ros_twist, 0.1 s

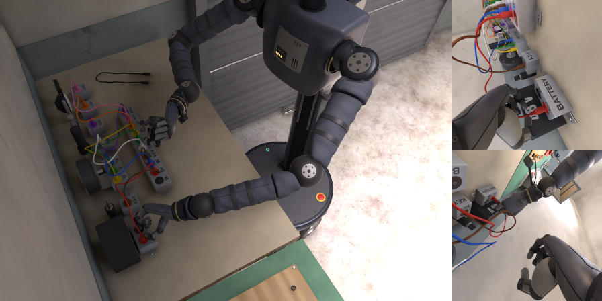R 640 -98 257, 96 -27 9, 27 96 0, 11, tips 18 29 106, 17 65 108, 7 43 74, -10 40 66, -22 39 60. L 799 83 83, 89 6 -44, -6 100 2, 7, tips 18 -31 107, 18 -63 108, 6 -43 74, -10 -40 65, -21 -39 58. Base. Camera 917 617 1214, -37 -43 -82, -76 65 0

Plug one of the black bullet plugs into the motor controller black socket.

right_twist: {linear: {x: -0.102, y: 0.024, z: -0.018}, angular: {x: 0.32, y: 0.93, z: -0.20}}
right_gripper: {position: 0.010}
right_thumb: {thumb_x: 0.000, thumb_y: 0.000, thumb_z: 0.000}
right_index: {index_x: 0.000, index_y: 0.000, index_z: 0.000}
right_middle: {middle_x: 0.000, middle_y: 0.000, middle_z: 0.000}
right_ring: {ring_x: 0.000, ring_y: 0.000, ring_z: 0.000}
right_little: {little_x: 0.000, little_y: 0.000, little_z: 0.000}
left_twist: {linear: {x: -0.107, y: 0.021, z: 0.063}, angular: {x: 0.00, y: 0.00, z: 0.00}}
left_gripper: {position: 0.006}
left_thumb: {thumb_x: -0.001, thumb_y: -0.012, thumb_z: -0.002}
left_index: {index_x: 0.000, index_y: 0.000, index_z: 0.000}
left_middle: {middle_x: 0.000, middle_y: 0.000, middle_z: 0.000}
left_ring: {ring_x: 0.000, ring_y: 0.000, ring_z: 0.000}
left_little: {little_x: -0.005, little_y: -0.003, little_z: 0.009}
cmd_vel: {linear: {x: 0.000, y: 0.000}, angular: {z: 0.00}}
